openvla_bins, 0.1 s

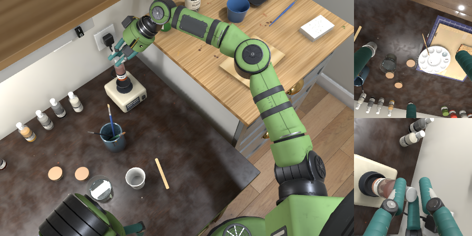R -195 -189 1001, -69 47 56, -70 -21 -68, 20. L -121 240 577, 1 48 88, -5 88 -48, 102. Camera 1775, -1 -48 -88

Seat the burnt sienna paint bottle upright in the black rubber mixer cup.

128 130 132 128 128 128 0 128 128 128 128 128 128 255
